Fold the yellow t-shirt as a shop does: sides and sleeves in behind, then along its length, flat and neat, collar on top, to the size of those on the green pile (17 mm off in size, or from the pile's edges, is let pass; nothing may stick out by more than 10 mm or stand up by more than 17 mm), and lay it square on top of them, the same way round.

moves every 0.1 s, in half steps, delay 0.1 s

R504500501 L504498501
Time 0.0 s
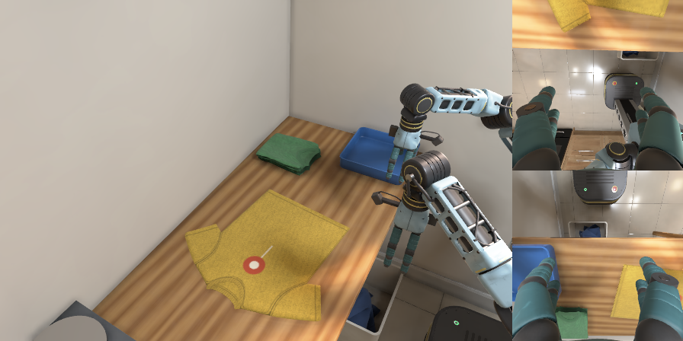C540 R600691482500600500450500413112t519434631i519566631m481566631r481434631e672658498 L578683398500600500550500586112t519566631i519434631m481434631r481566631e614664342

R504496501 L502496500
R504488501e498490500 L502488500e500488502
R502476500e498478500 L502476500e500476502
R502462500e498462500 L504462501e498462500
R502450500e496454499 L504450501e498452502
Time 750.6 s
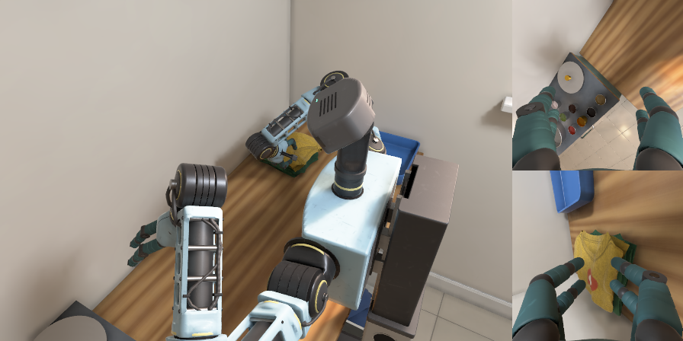C540 R518720537545561565465579450036t518474631i519526631m481526631r481474631e557653530 L454648366461591516592537517112t519566631i519434631m481434631r481567631e479649300

R501530496
R500526498
R502522498
R502518500
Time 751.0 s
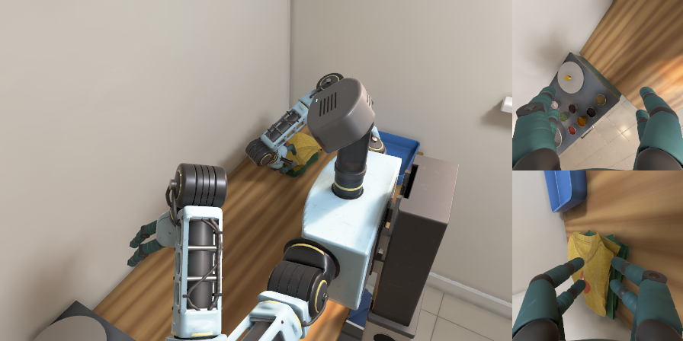C540 R518725537545562565465579450036t518474631i519526631m481526631r481474631e554655530 L454648366461591516592536517112t519566631i519434631m481434631r481567631e479649300

R504514503
R505512505
R507510507
R507508507
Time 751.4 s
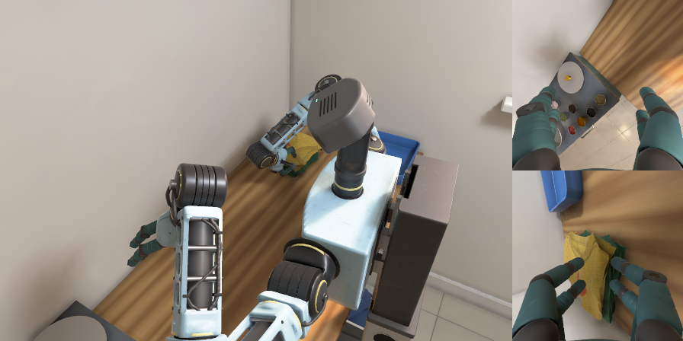C540 R518728537545562565465579450036t518474631i519526631m481526631r481474631e553656530 L454648366461591516592536517112t519566631i519434631m481434631r481567631e479649300

R505506507
hold
hold
R502500500
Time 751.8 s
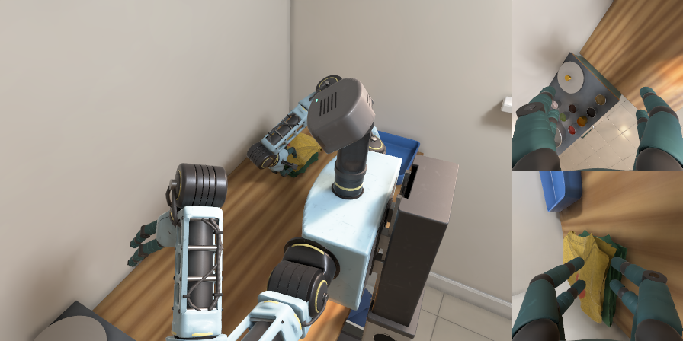C540 R519729538545562565465579450036t518474631i519526631m481526631r481474631e554657531 L454648366461591516592536517112t519566631i519434631m481434631r481567631e479649300

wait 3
R502500498
R506502499
R508502501
R512504502498498500500
R511504504498498502500
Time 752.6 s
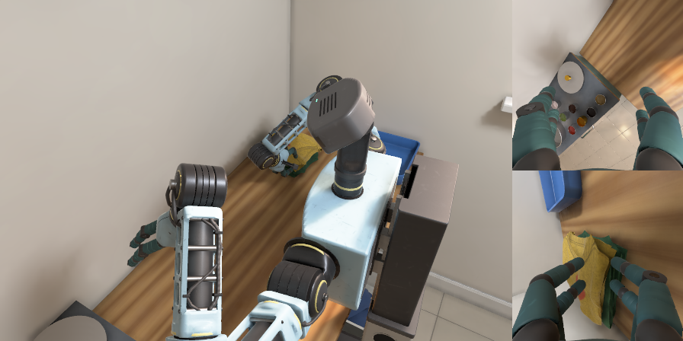C540 R519730539545562565465579449036t518474631i519526631m481526631r481474631e555657531 L454648366461591516592536517112t519566631i519434631m481434631r481567631e479649300

R511504504
R511502506
R511500506
R509500508
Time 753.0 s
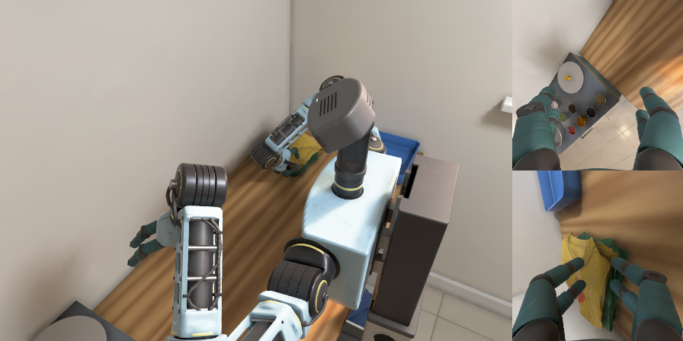C540 R521730539544563565465578448036t518474631i519526631m481526631r481474631e557657531 L454648366461591516592536517112t519566631i519434631m481434631r481567631e479649300

R508500510
R508500510
R510498510
R510498510
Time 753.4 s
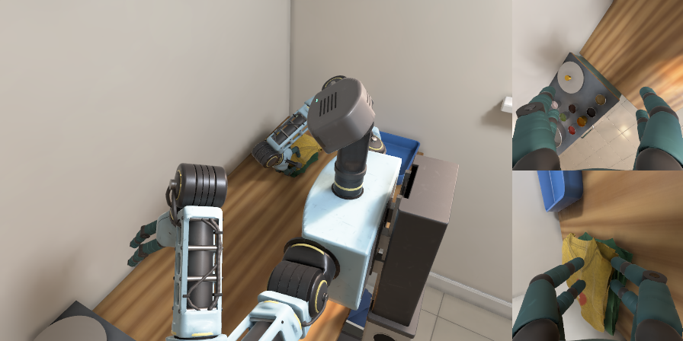C540 R522730541544563565465578448036t518474631i519526631m481526631r481474631e559658531 L454648366461591516592536517112t519566631i519434631m481434631r481567631e479649300

R508498512e520510504
R508498512e522512504
R508498512
R508498510
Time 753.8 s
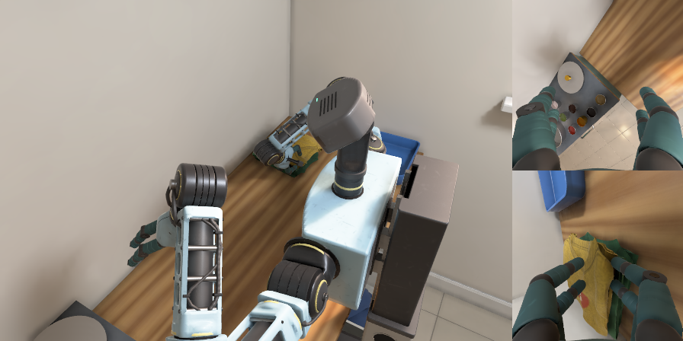C540 R524730543544563564465578448036t518474631i519526631m481526631r481474631e562659532 L454648366461591516592537517112t519566631i519434631m481434631r481567631e479649300

R508498510
R507498507
R505498505e514508503
R504500503e510506502
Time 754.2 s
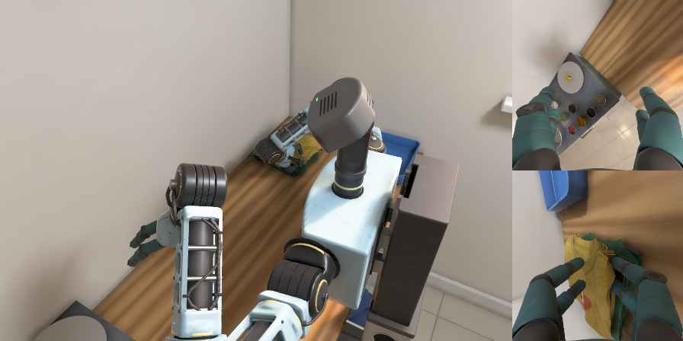C540 R525730545544563564465578448036t518474631i519526631m481526631r481474631e564660532 L454648366461591516592536517112t519566631i519434631m481434631r481567631e479649300

hold
R502500500
hold
hold
hold
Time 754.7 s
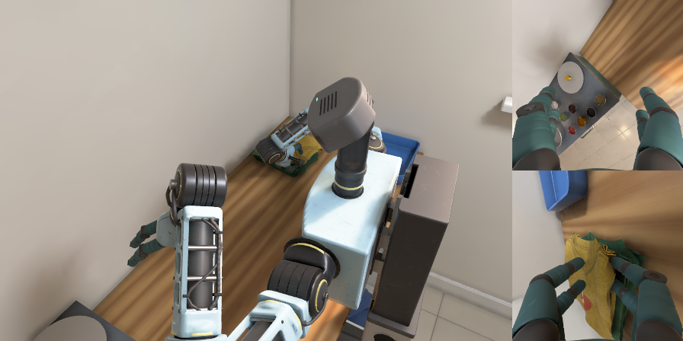C540 R525730545544563565465578448036t518474631i519526631m481526631r481474631e565661532 L454648366461591516592536517112t519566631i519434631m481434631r481567631e479649300

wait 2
R502500500
R502502500500498498500
hold
R504502503
R504502503502500498500
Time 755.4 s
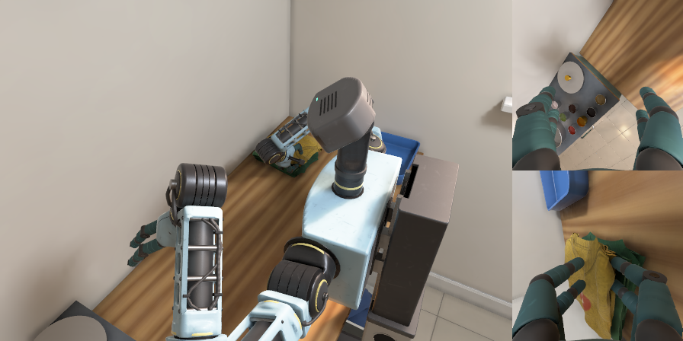C540 R525730545544562565466578448036t518474631i519526631m481526631r481474631e565661532 L454648366461591516592536517112t519566631i519434631m481434631r481567631e479649300

R504504503
R502504502504500499500
R502504502m500501501
Ri500501500
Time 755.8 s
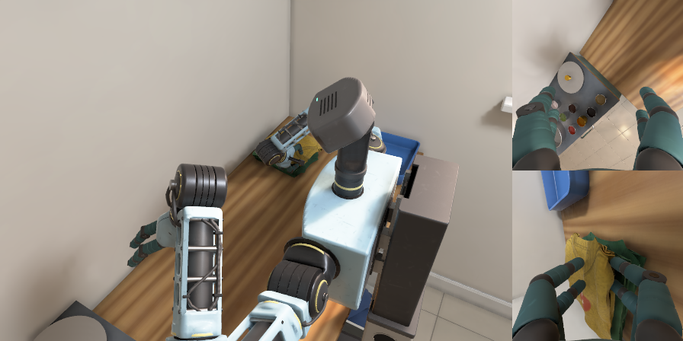C540 R525731545544561566466579449034t518474631i519525631m481525630r481474631e564661532 L454649366461591516592536517112t519566631i519434631m481434631r481567631e479649300

Ri500502500
Rm500503501
hold
Ri500503500m500504501
hold
Rm500505501
Ri500503501
Rm500505501
Ri500503501
Ri500503501
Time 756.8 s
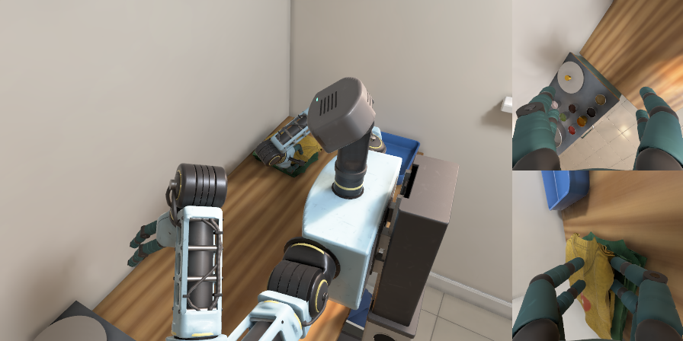C540 R525731546544560566466580450035t518474631i519526631m481526631r481474631e564661532 L454648366461591516592536517112t519566631i519434631m481434631r481567631e479649300

Rm500505500
R502500500
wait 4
R500498500m500503501
R500494498
R499492496m500502501
R497490491i500500499
R495492485i500498500m500499500
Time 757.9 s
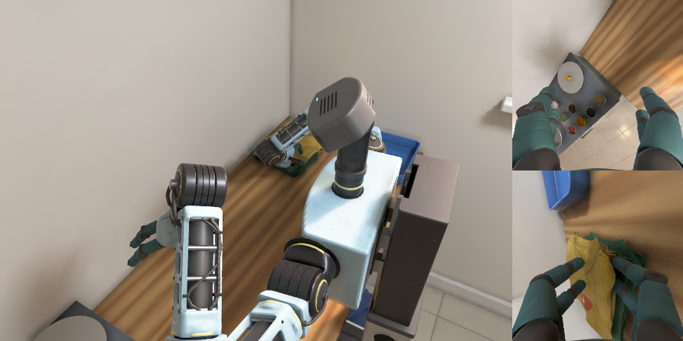C540 R525730545544561566466580450037t518474631i519528632m481529632r481474631e564661532 L454648366461591516592536517112t519566631i519434631m481434631r481567631e479649300

R491494480m500498499
R487498473m500497499
R485498471i500499500
R483498469
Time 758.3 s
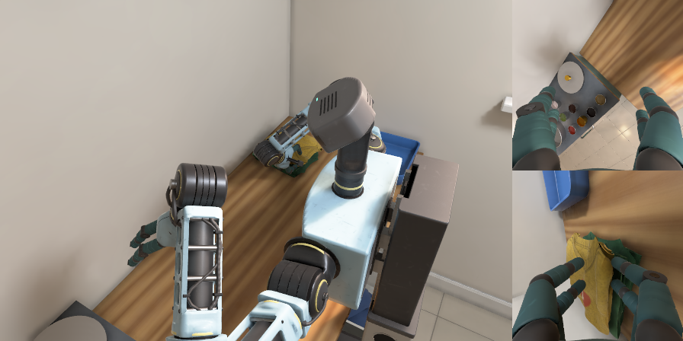C540 R523729543544560566466580450036t518474631i519526632m481527631r481474631e562660532 L454648366461591516592537517112t519566631i519434631m481434631r481567631e479649300

R485498469
R490498478
hold
hold
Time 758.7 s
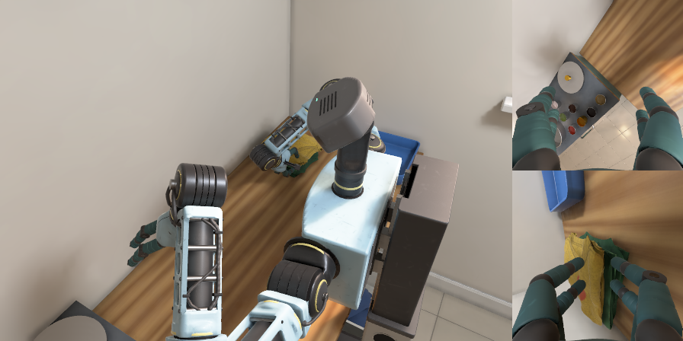C540 R520729538544560566466580450036t518474631i519526631m481526631r481474631e557660531 L454648366461591516592537517112t519566631i519434631m481434631r481567631e479649300

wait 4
R502500502
hold
hold
hold
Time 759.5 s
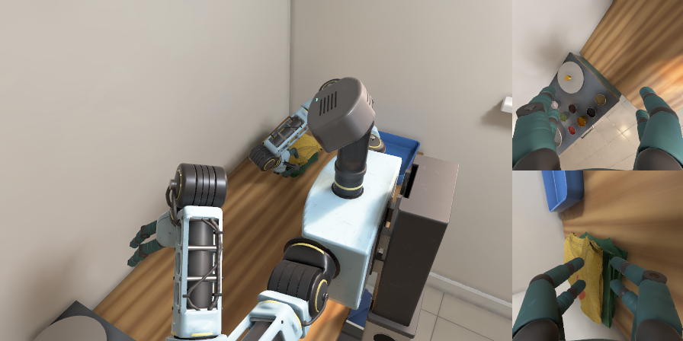C540 R520729537544560566466580450036t518474631i519526631m481526631r481474631e556660531 L454648366461591516592536517112t519566631i519434631m481434631r481567631e479649300

R502492498
R502486498
R502480498
R502476500t500494500i500506500m500505500r500494500
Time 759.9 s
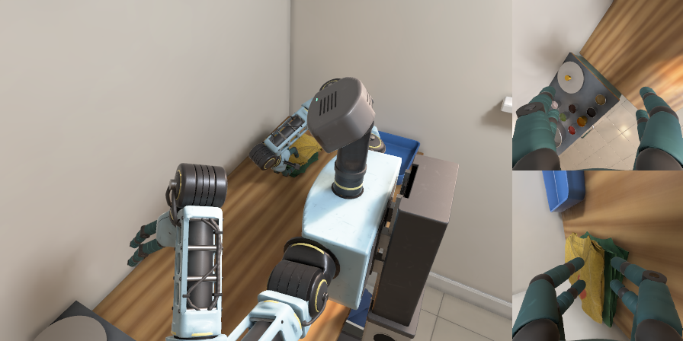C540 R520728537544561566466580450036t518474631i519526631m481526631r481474631e557660531 L454648366461591516592536517112t519566631i519434631m481434631r481567631e479649300

R502474500t500482500i500518500m500517500r500482500
R502472500t500471500i500529500m500529500r500471500
R502472500t500468500i500535499m500534500r500465500e504484499
R500470500t500478500i500526499m500527499e504480499
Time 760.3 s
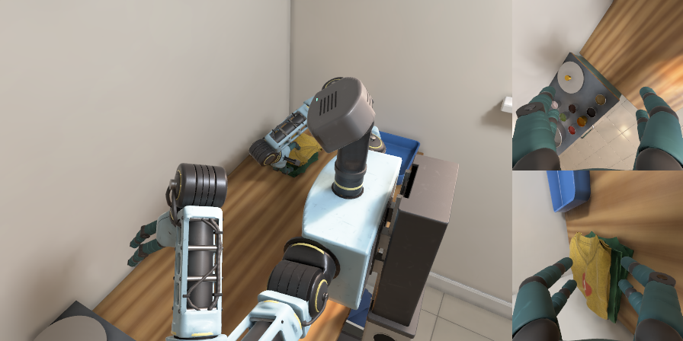C540 R520723538544561566466580450076t518453632i519545632m481545632r481455632e559659531 L454648366461591516592536517112t519566631i519434631m481434631r481567631e479649300

R500470498t500487499m500516499e499476496
R502470498e503478496
R502472500498500502500
R504474501493500505500t500499500
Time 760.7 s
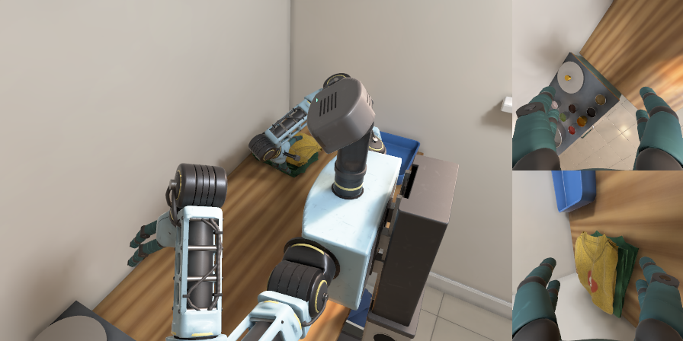C540 R520719537544561566466580450112t518435631i519566631m481566631r481434631e559655531 L454649366461591516592536517112t519566631i519434631m481434631r481567631e479649300

R503474505484500511500
R507474507476500518500
R510474514472500521500
R513474519469500523500
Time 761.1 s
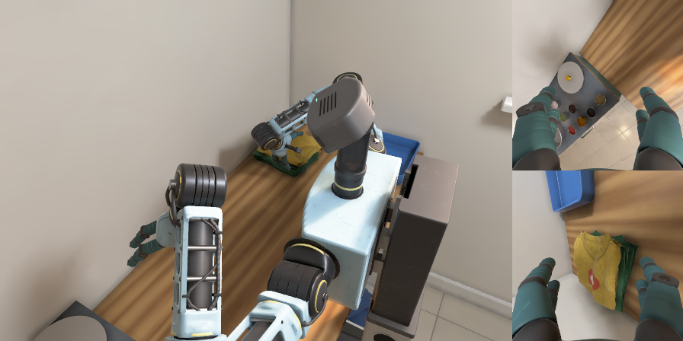C540 R521714538539570560461571442112t518434631i519566631m481566631r481434631e566655531 L454649366461591516592536517112t519566631i519434631m481434631r481567631e479649300

R514474525467500523500
R515476529469500523500
R518478534469500523500
R522478536469500523500
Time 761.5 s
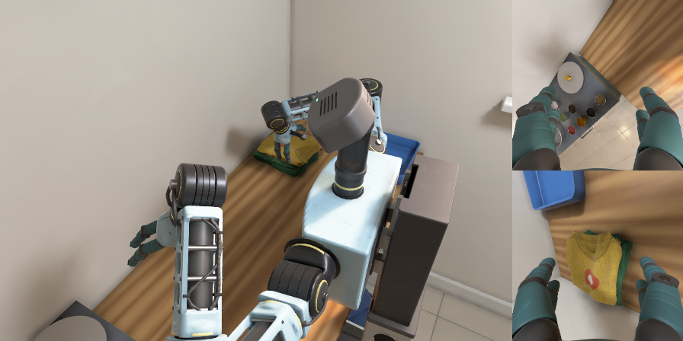C540 R522711542529585545452553430112t518434631i519566631m481566631r481434631e580660530 L454648366461591516592536517112t519566631i519434631m481434631r481567631e479649300

R523480541471500523500
R523482541472500521500
R523484543474500520500
R523486543474500520500
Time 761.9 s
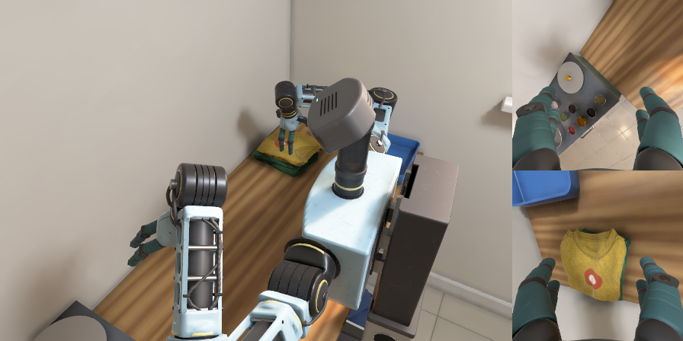C540 R526708549517594528447533422112t518434631i519566631m481566631r481434631e591666527 L454648366461591516592536517112t519566631i519434631m481434631r481567631e479649300

R523488543476500518500
R525488543476500518500
R523490541479500516500
R521492538481502515500
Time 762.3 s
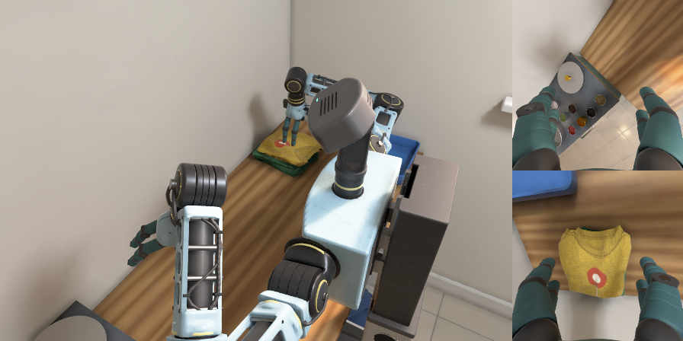C540 R529706556506599514444515418112t518434631i519566631m481566631r481434631e596670525 L454648366461591516592536517112t519566631i519434631m481434631r481567631e479649300

R518494534483502513500
R517494530486500512500
R513496519490500508500
hold
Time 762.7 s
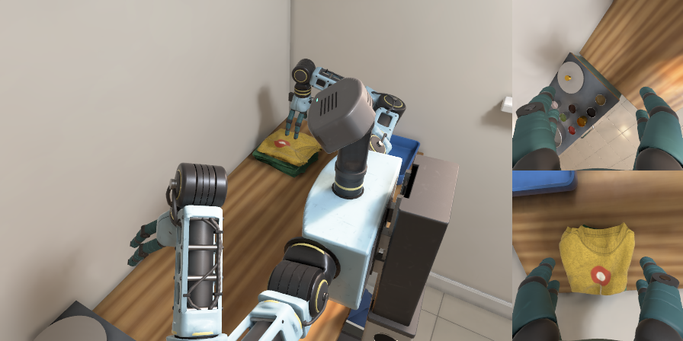C540 R532705562498600503443501418112t518434631i519566631m481566631r481434631e597671524 L454648366461591516592536517112t519566631i519434631m481434631r481567631e479649300

hold
hold
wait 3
R501498496
hold
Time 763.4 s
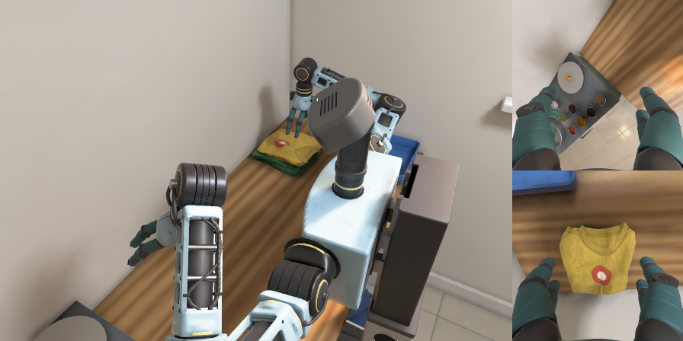C540 R532705562497600502443500418112t518434631i519566631m481566631r481434631e597671524 L454648366461591516592537517112t519566631i519434631m481434631r481567631e479649300

hold
hold
R505498505498500502500t500506500i500494500m500494500r500506500
R508498514493500503500t500512500i500488500m500488500r500512500
R511500520491500504500t500511500i500488500m500488500
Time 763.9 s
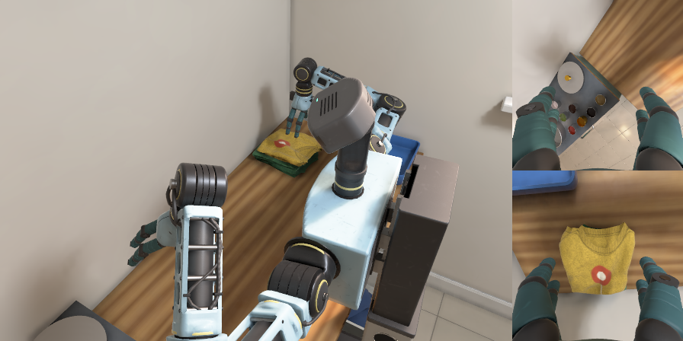C540 R532705562497600502443500418112t518435631i519565631m481565631r481435631e597671524 L454648366461591516592537517112t519566631i519434631m481434631r481567631e479649300

R512500523491498506500t500511500i500489500m500489500r500511500
R512500525491498506500t500510500i500489500m500489500r500511500
R511500526489498506500t500504500i500494501m500494501r500506501
R513502527489498506500t500515500i500475500m500475500r500524500
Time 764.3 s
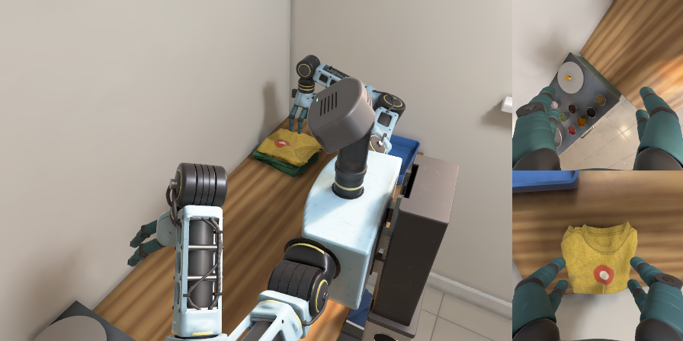C540 R534705566494600496444493418085t518450632i519551631m481551631r481449632e596671524 L454648366461591516592537517112t519566631i519434631m481434631r481567631e479649300

R513506529486500508500t500502500i500497500m500497500r500502500
R515506529486500508500t500516499i500477498m500477498r500523498
R515508529486498510500t500496500i500508499m500508499r500493499
R515508527484498509500r500493499
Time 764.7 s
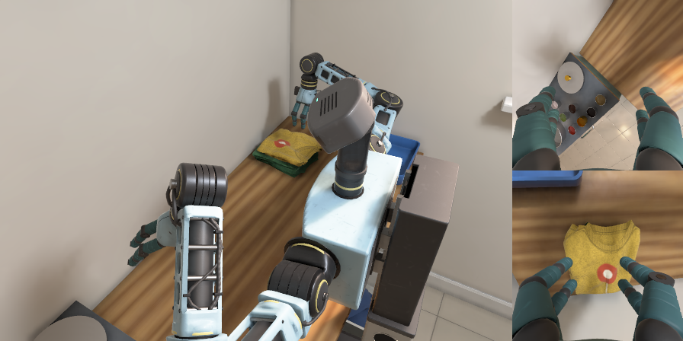C540 R536706571490599488445484418062t518459632i519538632m481538632r481462632e594669526 L454648366461591516592537517112t519566631i519434631m481434631r481567631e479649300

R513510527484498509500
R513512527484500509500t500496499
R511512526484500509500
R512514525484498509500
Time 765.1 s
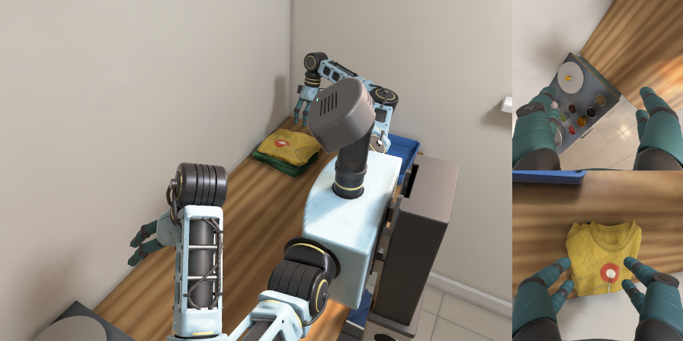C540 R538708576484596478447473420073t518455632i519544631m481545631r481456631e591666527 L454648366461591516592537517112t519566631i519434631m481434631r481567631e479649300

R512514523484498511500
R511516518484498511500
R509516516484500511500
R510518514484500509500
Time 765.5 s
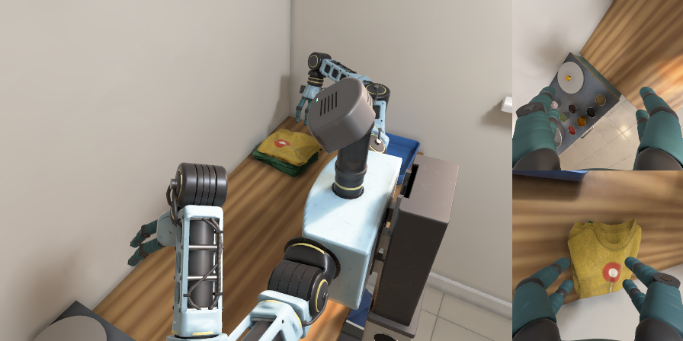C540 R540710580479592467450461423074t518454631i519545631m481545631r481455631e585663529 L454648366461591516592537517112t519566631i519434631m481434631r481567631e479649300

R508518514484498509500
R506520511
R503522509495500505500
R503526505
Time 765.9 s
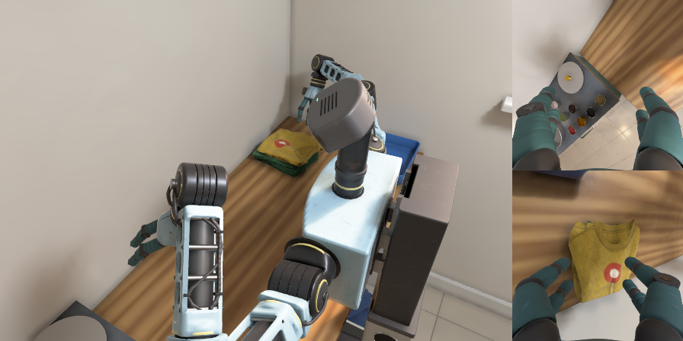C540 R541714582474587459453451427075t518454631i519545631m481545631r481455631e575662531 L454648366461591516591537517112t519566631i519434631m481434631r481567631e479649300

R506530503
R504534503500500500500
R504536503
R502534500
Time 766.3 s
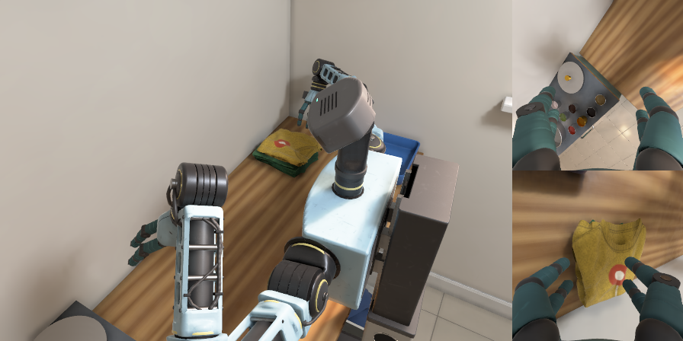C540 R541719583473587458453450427075t518454631i519545631m481545631r481455631e572664532 L454648366461591516591537517112t519566631i519434631m481434631r481567631e479649300

R502530500
R502526498
R501522496
R499518494
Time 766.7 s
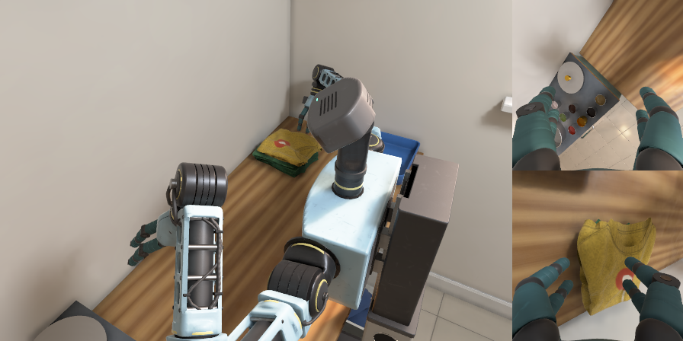C540 R542725584473587458453450427075t518454631i519545631m481545631r481455631e569667532 L454648366461591516592537517112t519566631i519434631m481434631r481567631e479649300

R497514493
R497512491
R497510491
hold
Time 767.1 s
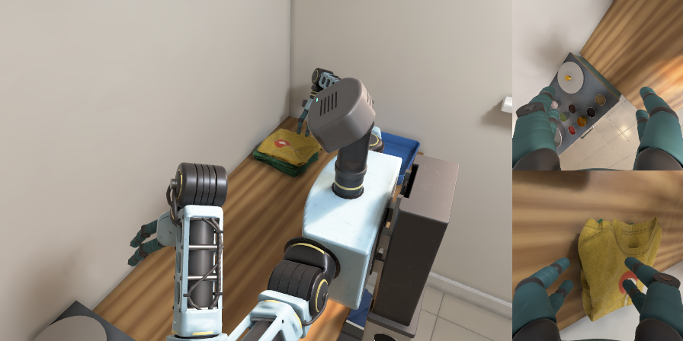C540 R541728583473587458453450427075t518454631i519545631m481545631r481455631e570668532 L454648366461591516592537517112t519566631i519434631m481434631r481567631e479649300

hold
hold
hold
R503500496
R505504495
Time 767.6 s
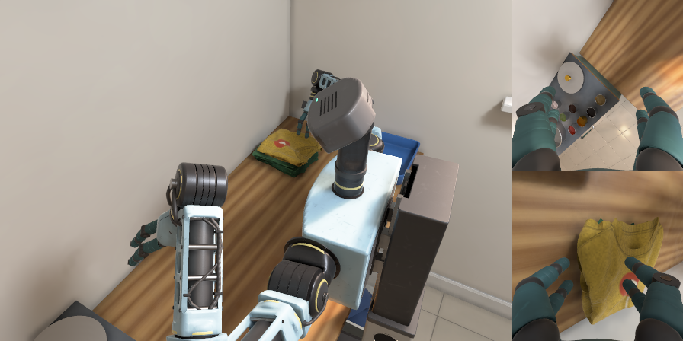C540 R541729582473587458453450427075t518454631i519545631m481545631r481455631e571668532 L454648366461591516592537517112t519566631i519434631m481434631r481567631e479649300

R505506493
R505508493500500502500
R506508491
R506508491498500502500
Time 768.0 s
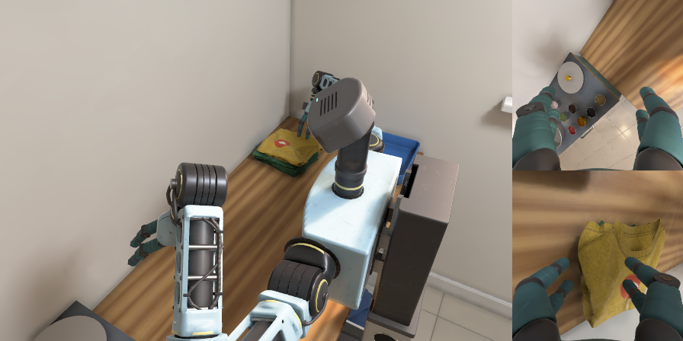C540 R542730582473586458453450427075t518454631i519545631m481545631r481455631e573668532 L454648366461591516592537517112t519566631i519434631m481434631r481567631e479649300

R504504491
R502502490
R500500490
R498500489
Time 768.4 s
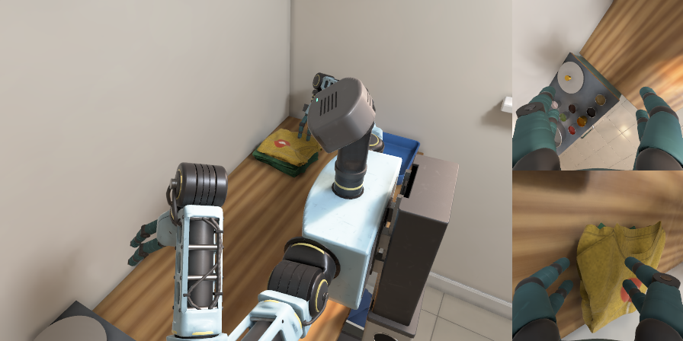C540 R542731580472586457453449428075t518454631i519545631m481545631r481455631e575668531 L454648366461591516592537517112t519566631i519434631m481434631r481567631e479649300

R496498487
R496498487
R495496485
R495496485
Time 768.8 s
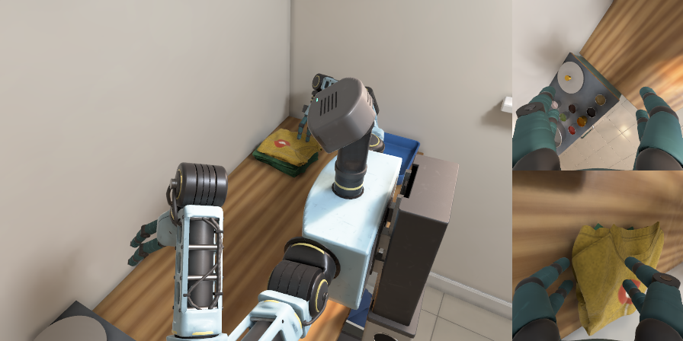C540 R541731579472586457453449428075t518454631i519545631m481545631r481455631e578667531 L454648366461591516592537517112t519566631i519434631m481434631r481567631e479649300

R495496485
R494496487
R494496487
R494494487
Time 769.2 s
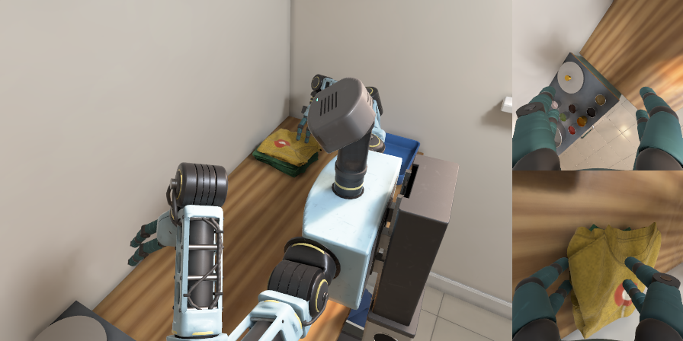C540 R540731577472586457453449428075t518454631i519545631m481545631r481455631e581667530 L454648366461591516592537517112t519566631i519434631m481434631r481567631e479649300

R494494489
R494494489
R496494489
R496494489
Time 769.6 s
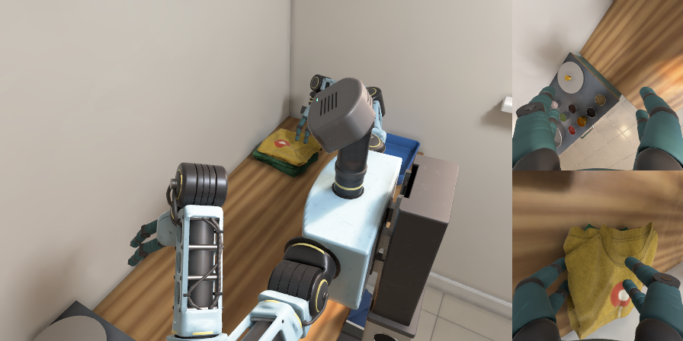C540 R539730575472586457453449428075t518454631i519545631m481545631r481455631e583667530 L454648366461591516592537517112t519566631i519434631m481434631r481567631e479649300

R497494491
hold
hold
Rt500501501
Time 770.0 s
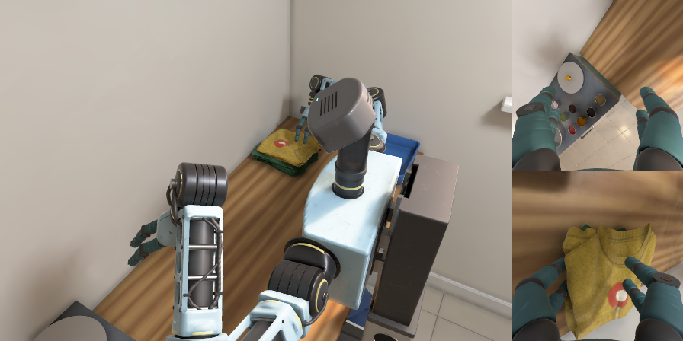C540 R538730574472586457453449428075t518454631i519545631m481545631r481455631e585667529 L454648366461591516592537517112t519566631i519434631m481434631r481567631e479649300

hold
R500498498
hold
hold
hold
hold
hold
Rt500501500
Rt500501499
R500498498
hold
hold
Rt500499500
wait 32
R504498503
R508496510
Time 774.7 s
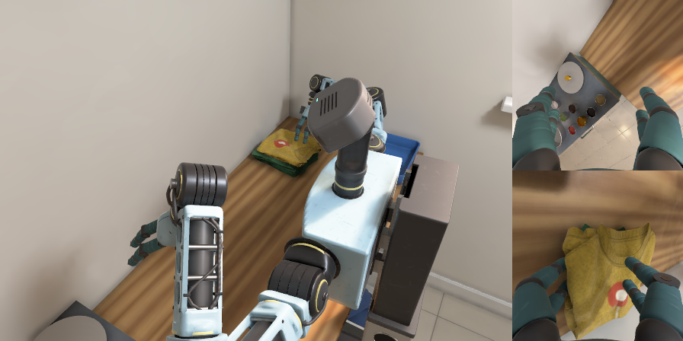C540 R538730574472586457453449428074t518455631i519545631m481545631r481455631e584667529 L454648366461591516592537517112t519566631i519434631m481434631r481567631e479649300

R510496514
R511498516
R511498516
R510498514t500494501i500506500m500506500r500494500
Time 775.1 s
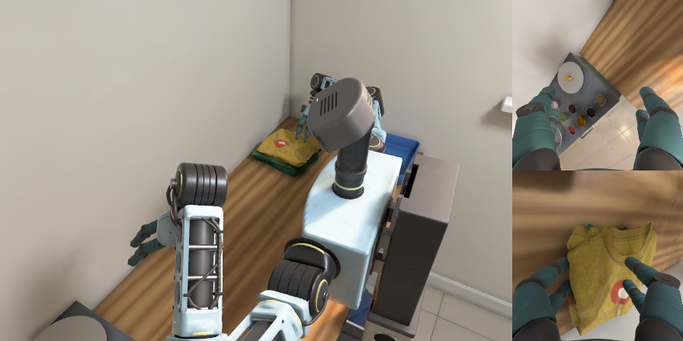C540 R539729576472586457453449428074t518454631i519545631m481545631r481455631e582667530 L454648366461591516592537517112t519566631i519434631m481434631r481567631e479649300

R508498512t500484501i500516500m500516500r500484500
R507498507t500486500
R501498504502500498500
R497498504507500497500
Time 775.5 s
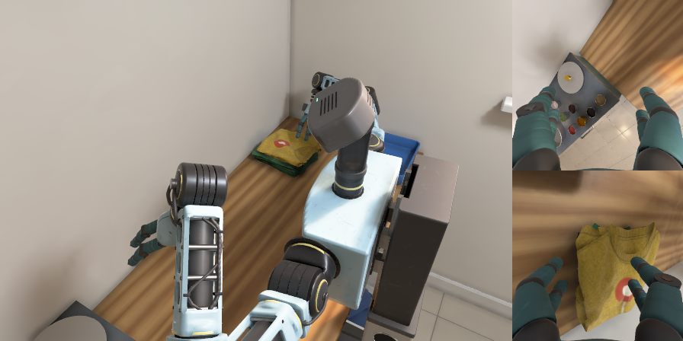C540 R541729579472586457453449428098t518442632i519556632m481557632r481443632e579667531 L454648366461591516592537517112t519566631i519434631m481434631r481567631e479649300

R489498504509500496500
R483498505511500494500
R476498508511500494500
R470500509511500494500
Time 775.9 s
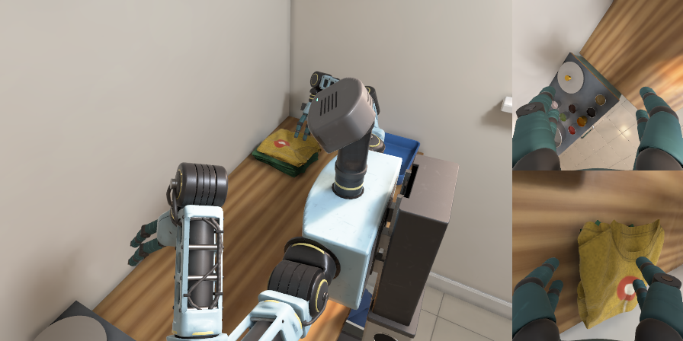C540 R539729580474588460452453426105t518439631i519561631m481561631r481439631e579666531 L454648366461591516592537517112t519566631i519434631m481434631r481567631e479649300

R468500510511500494500
R470500511511500494500
R472500511509500496500
R474500509
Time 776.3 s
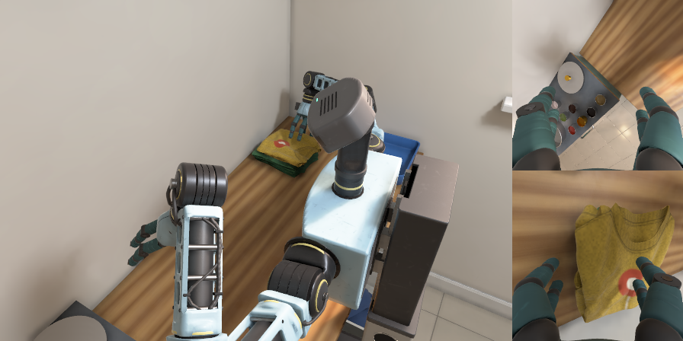C540 R534730582478591466451459423105t518439631i519561631m481561631r481439631e576666531 L454648366461591516592537517112t519566631i519434631m481434631r481567631e479649300

R476502510502500498500
R476502510
R476502510
R478502508
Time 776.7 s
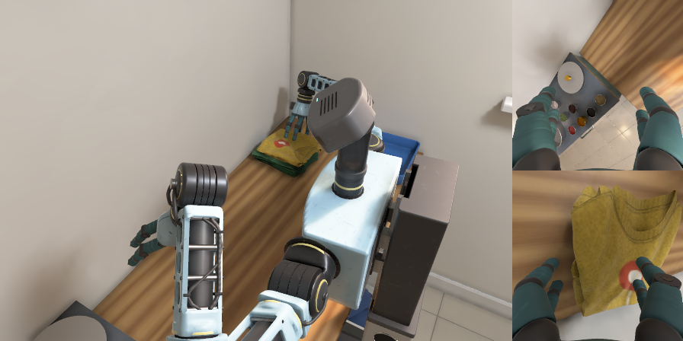C540 R530730584479592468450462422105t518439631i519561631m481561631r481439631e570666532 L454648366461591516592537517112t519566631i519434631m481434631r481567631e479649300

R478500508
R480500509
R480502509
R482502507
